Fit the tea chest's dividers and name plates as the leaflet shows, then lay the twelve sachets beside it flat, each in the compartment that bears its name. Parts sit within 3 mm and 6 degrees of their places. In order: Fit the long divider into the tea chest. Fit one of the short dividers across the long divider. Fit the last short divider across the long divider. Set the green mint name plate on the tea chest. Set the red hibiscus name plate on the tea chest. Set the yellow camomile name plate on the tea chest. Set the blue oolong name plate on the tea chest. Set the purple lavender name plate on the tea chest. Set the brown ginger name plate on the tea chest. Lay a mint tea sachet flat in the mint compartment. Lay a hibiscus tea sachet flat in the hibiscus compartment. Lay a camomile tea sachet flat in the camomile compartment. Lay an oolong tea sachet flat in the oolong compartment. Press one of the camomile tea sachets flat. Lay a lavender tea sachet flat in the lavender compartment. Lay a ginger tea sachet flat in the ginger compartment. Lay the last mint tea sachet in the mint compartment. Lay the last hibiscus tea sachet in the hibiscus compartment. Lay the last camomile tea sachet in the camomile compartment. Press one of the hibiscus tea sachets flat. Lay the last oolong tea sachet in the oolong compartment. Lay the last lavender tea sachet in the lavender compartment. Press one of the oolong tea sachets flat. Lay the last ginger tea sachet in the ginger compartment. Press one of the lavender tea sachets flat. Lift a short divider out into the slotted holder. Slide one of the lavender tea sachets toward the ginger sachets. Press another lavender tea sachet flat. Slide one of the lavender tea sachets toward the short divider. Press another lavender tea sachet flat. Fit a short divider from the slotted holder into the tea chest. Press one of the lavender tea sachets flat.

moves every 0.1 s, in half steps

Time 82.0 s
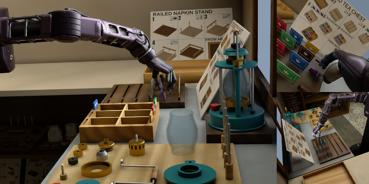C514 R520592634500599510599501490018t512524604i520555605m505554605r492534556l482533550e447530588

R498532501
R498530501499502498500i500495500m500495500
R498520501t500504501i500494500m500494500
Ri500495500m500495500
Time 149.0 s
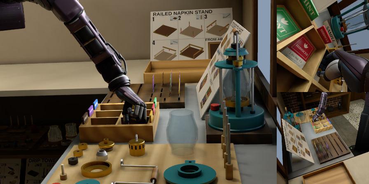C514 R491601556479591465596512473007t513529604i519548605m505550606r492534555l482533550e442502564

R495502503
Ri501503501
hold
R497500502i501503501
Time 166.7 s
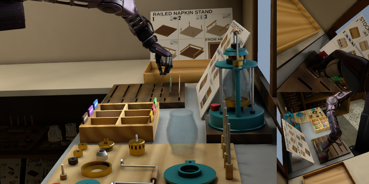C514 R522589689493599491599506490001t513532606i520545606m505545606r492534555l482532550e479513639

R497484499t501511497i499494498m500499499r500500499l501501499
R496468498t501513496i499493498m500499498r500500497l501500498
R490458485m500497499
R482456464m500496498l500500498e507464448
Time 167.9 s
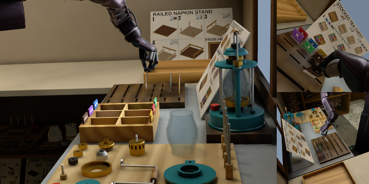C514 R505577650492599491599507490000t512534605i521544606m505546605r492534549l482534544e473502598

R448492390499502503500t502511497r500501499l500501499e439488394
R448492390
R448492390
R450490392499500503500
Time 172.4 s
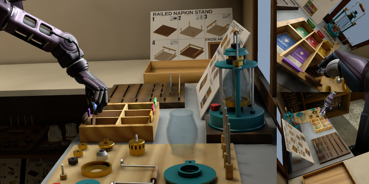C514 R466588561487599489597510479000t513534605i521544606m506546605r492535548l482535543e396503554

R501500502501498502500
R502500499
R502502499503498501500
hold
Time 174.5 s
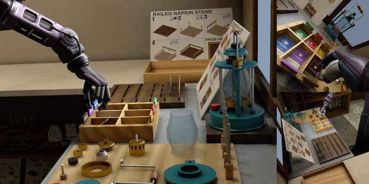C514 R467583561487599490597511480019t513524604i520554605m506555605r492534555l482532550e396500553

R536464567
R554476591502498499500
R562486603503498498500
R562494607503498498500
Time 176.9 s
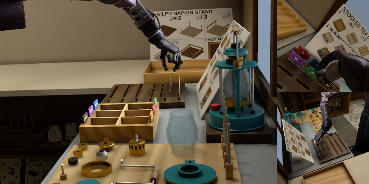C514 R529582669494600500599506489019t513524604i520554605m506555605r492534555l482532550e479504618

hold
R498500501
hold
hold
R494512499499498498500
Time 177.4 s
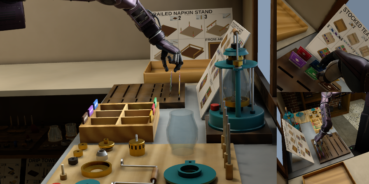C514 R529583670495600501599505490019t513524604i520554605m506555605r492534555l482532550e479505619

R493524497t500504500i500496500m500496500
R493534497
R497530499t500504500i500495500m500496500
R497522502t500504500i500495500m500495500
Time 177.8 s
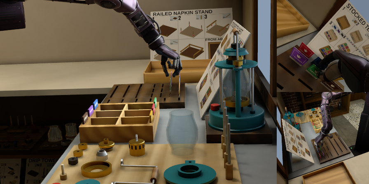C514 R528587669495600500599505490012t513527604i520551605m506551605r492534555l482532550e479508620

R498508501t500504500i500495500
Rt500504500i500495500m500495500
Rt500504500i500495500m499495500
Rt500504500i500495500m499495500
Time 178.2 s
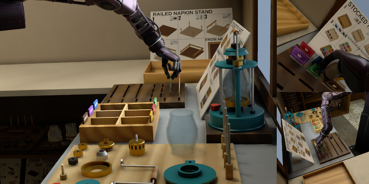C514 R528589669495600500599505490002t513531605i520545606m506546605r492534555l482532550e479509620

R497496499t500501500i499499500m499500500
R496482500t500506497i499498498m500499498r500500499l500501499
R496466498t501508497i498497498m500498498r500500497l500500498
R492452488t501510497i499496498m500495498
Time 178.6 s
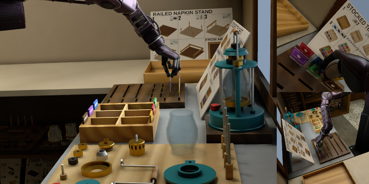C514 R528587669495600500599505490000t513532604i520544606m505545605r492534554l482533549e479507619

R483446470i499495499l501500498
R469452441r500500498l501501498e485466424
R456460414501500502500i499494498r500500498e473468403
R447472396500500504500r500500498l500500498e462478393
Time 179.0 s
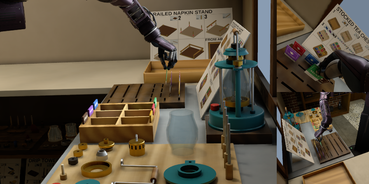C514 R524578660495600500599505490000t513532605i520544606m505544605r492534552l483533546e476501606

R447478392
R447486392500502504500i499496498r500501498l500500498
R447488392
R446490390500502504500
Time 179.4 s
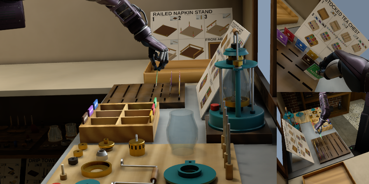C514 R514575639493600501599507490000t513532605i521544606m505544605r492534549l482533544e466500585

R446490390
R446490390498500504500r499501499l500501500
R445488393498500504500
R447490396500502504500e391512427
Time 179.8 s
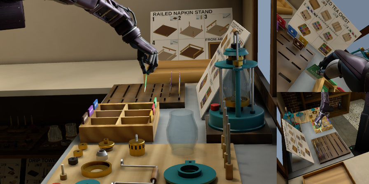C514 R504573617491600501599509489000t513532605i521544605m505544605r491535549l482534544e449500568

R449494399e392518439
R452504403500502504500e396518450
R457512411
R468522432
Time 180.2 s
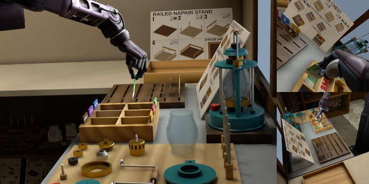C514 R496573601489599502599511489000t513532605i521544605m505544605r491536548l482534544e429503558

R480528458
R491522482
hold
hold
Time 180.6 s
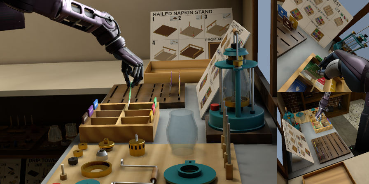C514 R493577593489599501599512488000t513532605i521544605m505544605r491536548l482534544e425503557

hold
R500498504496504500500
R502498506493506500500
R502510506
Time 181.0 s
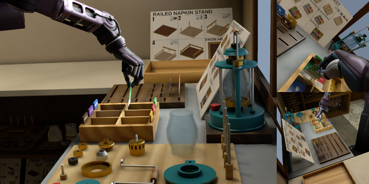C514 R493577593489599499598511486000t513532605i521544605m505544605r491536548l482534544e426503557

R503522505
R504536502
R506542501
R504540502497498499500e534492512
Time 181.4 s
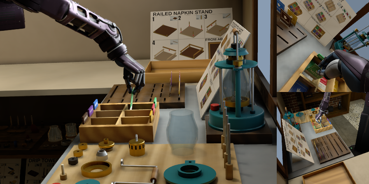C514 R494584593489599499598511485000t513532605i521544605m505544605r491536548l482534544e430503558

R501532502e528490510
R499518503
hold
Rt502509497
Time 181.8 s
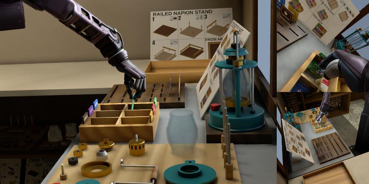C514 R494587593489599498598511486000t513532605i521544605m505544605r491536548l482534544e434502560

hold
hold
R499502503
R500504504
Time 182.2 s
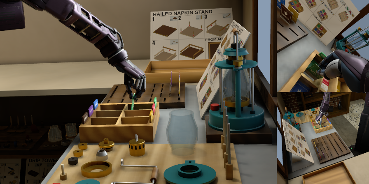C514 R494587593489599498598511486000t513532605i521544606m505544605r491536548l482534544e434502560

R500504504497500499500
R499502503t501507498i499496499m500497499
Rt500502500i500499500m500499500
Rt500499500i500501500m500501500e506494501
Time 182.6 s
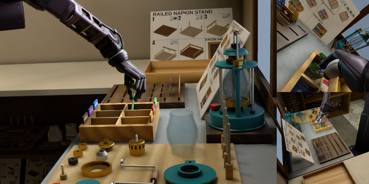C514 R494587594489599496598510486000t513532605i521544606m505545606r491536548l482534544e435502560

Rt500497500i500505500m500503500
Rt500495500i501506500m500505500
R501500502t500491499i500511499m500510499r500499502l500500502
Rt500494500i499507500m500508500r500498503l500499503
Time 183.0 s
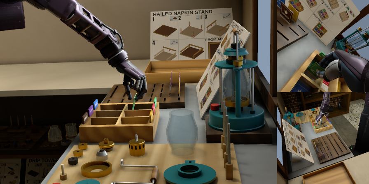C514 R494588593489599497598510486011t513527605i521550606m505550605r491535549l482534544e436501560

Rm500505500r500498503l500499502
Ri499501500r500498503l500500501
Rl500500501
Rr500500502
R499496503l500500501
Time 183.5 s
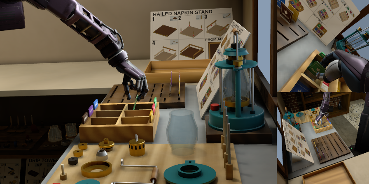C514 R494588593489599497598510486019t513523605i520555605m505555605r491533553l482533547e436501561

R501490502r500500501l500500501
R501474502r500500501l500500501
R503460508l500500501
R515458538502500499500r500501501l501500501
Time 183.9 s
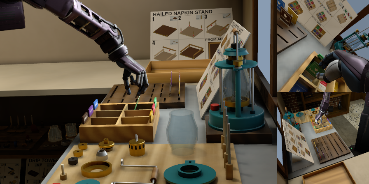C514 R494583594489599497598510486019t513523605i520555605m505555605r491533554l481533548e434501560

R531466570501498497500
R547478598501498494500r500501501
R552488610l500500501
R552494614502500496500
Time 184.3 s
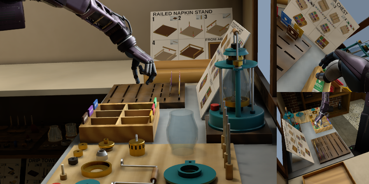C514 R503579612492600497599508487019t513523605i520555605m505555605r492534555l482533549e445501566

R551498612502500496500
R551498612501498494500l500499501
R551498612501498494500
R551498612501498494500
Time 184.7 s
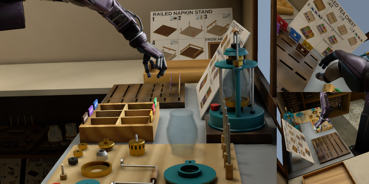C514 R513579633494600498599505488019t513523605i520555605m505555605r491534556l482533550e462503580

R552498614501498494500
R551500612501498494500e560504597
R551498612501500494500e552504600
R552496610501500494500
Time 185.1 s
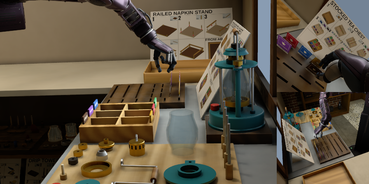C514 R523579654497600499599502488019t513523605i520555605m505555605r491534556l482533550e473504599

R550498611501500494500
R548500607501498494500
R547500606501498494500
R545504599501498494500
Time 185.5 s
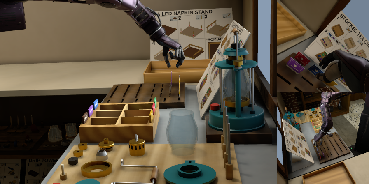C514 R531579672500600499599500489019t513523605i520555605m505555605r491534556l482533550e479507619

R541510593501498494500e504520602
R531516570e499520587
R521518548500500496500
R510514522
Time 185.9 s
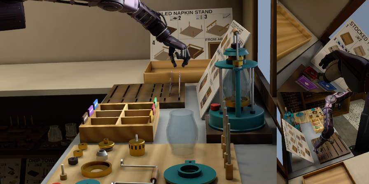C514 R538582687502600500599498489019t513523605i520555605m505555605r491534556l482533550e479511636

R501506509
hold
hold
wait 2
R496498498
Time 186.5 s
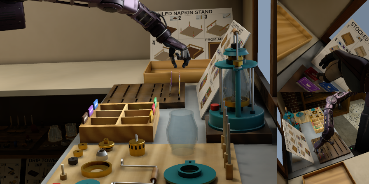C514 R539583687503600500599497489019t513523605i520555605m505555605r491534556l482533550e479512638

hold
hold
hold
hold
R497510502500498496500
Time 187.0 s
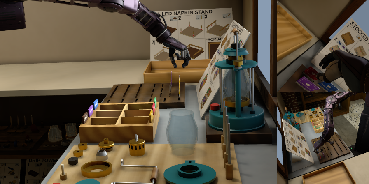C514 R538583687503600500599497489019t513523605i520555605m505555605r491534556l482533550e479512637

R497524502499498491500t499506500i500495500m500495500
R496532500500498488500
R496530500498500489500t500506500i500495500m500495500
R496520500t500506500i500495500m500495500
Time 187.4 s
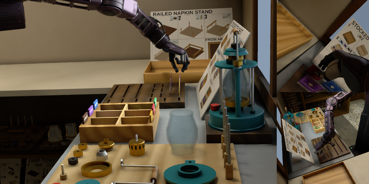C514 R538588687509600499599491490009t512529605i520550605m505550605r491534556l482533550e478515638

Rt500506500i500495500m500495500
R498500501502500499500t500506500i500495500m500495500
Rt500505500i500494500m500495500
Rt501505498i499498499m500498499l501500499
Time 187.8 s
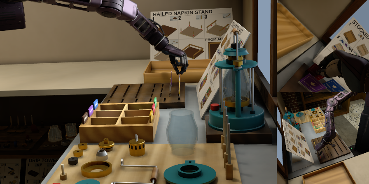C514 R538589687510600499599490490001t512533606i520546606m506546606r491534556l482533550e478516638

R498496501t501509496i499497498m499497498r500500497l501500498
R498482501i499497497
R497464499t501513496i499495498m499494498l501500498
R497442499m500494498r500500498l501500498
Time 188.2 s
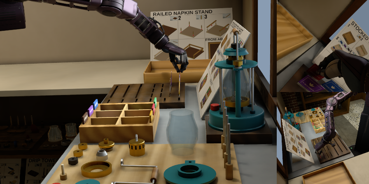C514 R539586687510600500599490490000t512533605i520545606m505545606r492534553l483533548e478515637

R496428498e509454477
R494408494t501511497r500500498l500500498e510440472
R488400482
R473424446499500503500i499494498r500500498l500500498
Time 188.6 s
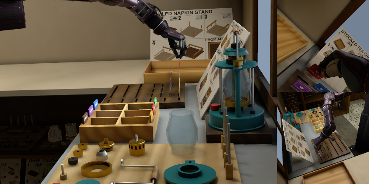C514 R538571686510599500599490490000t512534605i520545606m506545606r492534551l482533546e480505631

R460464412499500506500
R452494388500500507500
R450504385500500507500
R448506386501500509500r500501499l500501499e468490387
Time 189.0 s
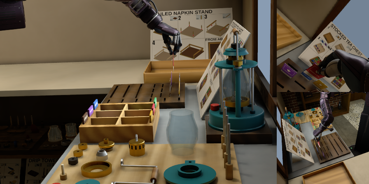C514 R530566667507600500599493490000t512533605i521544606m506545606r492534550l482533545e478501611

R449506388500502507500e460490393
R448508386500502507500
R447508384500502507500
R448508386502500506500t502512496r500501499l500501500
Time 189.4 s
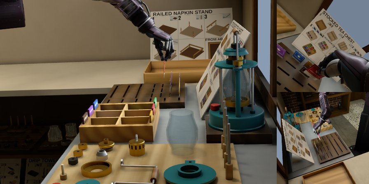C514 R521568646502600500599498490000t512533605i521544606m506545606r492534549l482534544e469500590

R448508386502500506500
R449508388500500507500
R449508388500502507500
R449506388500502507500e407506422
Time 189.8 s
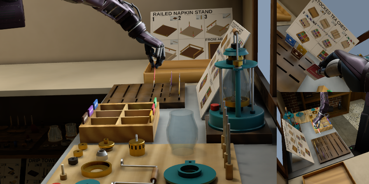C514 R511569624498600501599502489000t513534605i521545606m506545606r492535548l482535544e454500573

R449506388500500507500e398506430
R451506387500500507500e399508439
R450506389500500507500e401504450
R450508389500502507500
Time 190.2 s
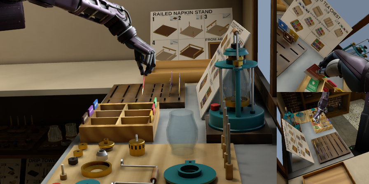C514 R502571602494600501599506489000t513534605i521545606m506545606r492535548l482535544e435501560

R451508387500502507500
R453510390500502507500
R456512398
R467520426500500504500
